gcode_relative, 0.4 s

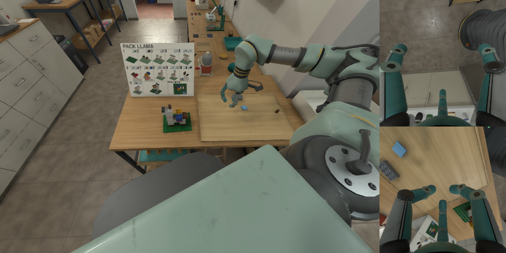R 401 -417 985, 0 1 -100, -7 100 1, 32, tips 0 -24 146, 21 12 147, -20 12 146. L 290 448 1167, 0 0 -100, 0 -100 0, 142, tips 0 82 147, 71 -41 147, -71 -41 147. Base. Head -27 56. Camera 87 -32 1437, 50 -25 -83, -45 -89 0

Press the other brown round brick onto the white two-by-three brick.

T1 G91 G1 X-36.0 Y-101.7 Z-25.1 A0.2 B-0.1 C-1.7 S31.3
T2 G91 G1 X-0.2 Y-0.4 Z0.2
